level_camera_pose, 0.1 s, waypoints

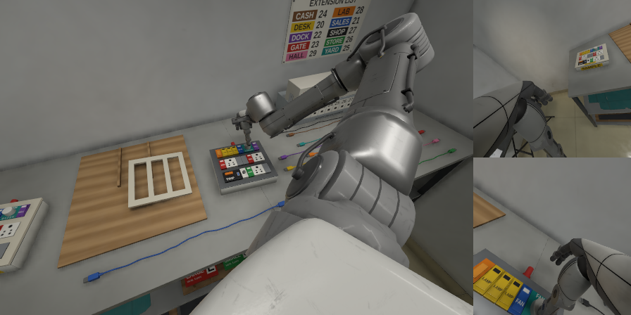R 29 552 667, -1 100 3, -29 -3 96, 89, tips 10 -2 135, 26 104 136, 7 103 136, -11 44 71. L -623 331 -311, 0 100 0, 79 0 -61, 104, tips 9 10 133, 25 -112 135, 6 -113 135, -11 -113 131. Base. Head -52 46. Camera 641, 0 72 69, 100 0 0
R507638417499600503471497596089t500500500i500500500m500500500r500500500 L344583172500600500579500439104t500500500i500500500m500500500r500500500 B500500500 E500500

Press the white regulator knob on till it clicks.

R506634416498600505461495592098t499496499i500503500m500504500r500500498 E501500
